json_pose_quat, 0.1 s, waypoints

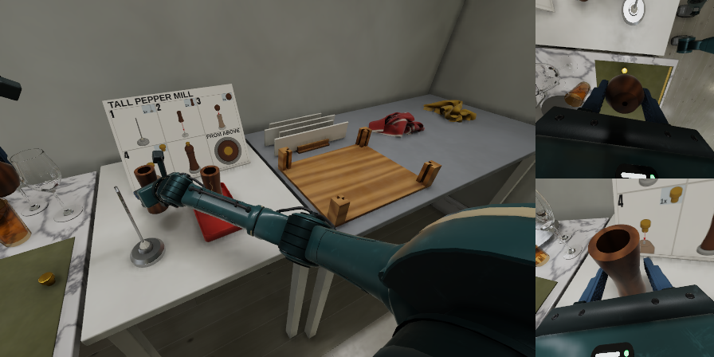R 734 -56 75, 86 24 -44, 26 -96 0, 64. L 606 157 277, -1 1 -100, -96 26 1, 57. Base. Camera 102 -48 511, 67 -44 -60, -55 -83 0
{"right": {"position": [0.734, -0.056, 0.075], "rotation": [0.069, -0.842, -0.114, -0.523], "gripper": 0.064}, "left": {"position": [0.606, 0.157, 0.277], "rotation": [0.000, -0.607, 0.794, 0.006], "gripper": 0.057}, "base": [0.000, 0.000, 0.000]}

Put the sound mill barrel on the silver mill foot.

{"right": {"rotation": [0.068, -0.842, -0.112, -0.524], "gripper": 0.024}, "left": {"rotation": [0.000, -0.610, 0.793, 0.005], "gripper": 0.048}, "base": [0.000, 0.000, -0.001]}
